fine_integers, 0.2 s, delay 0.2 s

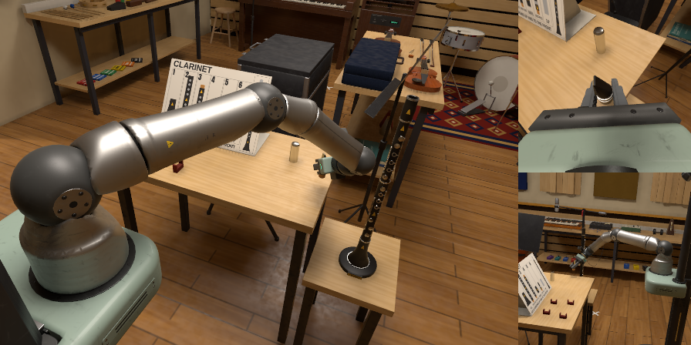R 736 -261 833, 59 53 -61, 67 -74 0, 25. Base. Camera -228 -403 1467, 77 28 -58, 38 -92 6
73616,-26109,83340,-23950,-9210,-11831,2470,0,0,0

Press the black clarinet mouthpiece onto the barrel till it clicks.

73617,-26111,83739,-23943,-9209,-11827,0,1,-4,-1
